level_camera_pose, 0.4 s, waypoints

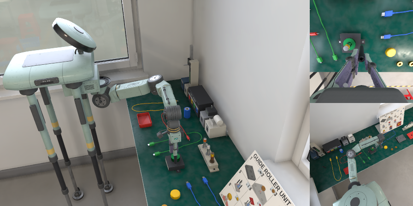R 43 1026 1061, 1 100 0, 19 0 -98, 15. Base. Camera 1175, -3 56 83, 100 6 0
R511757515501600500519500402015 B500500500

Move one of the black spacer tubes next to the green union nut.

R495767515500600500519500402009
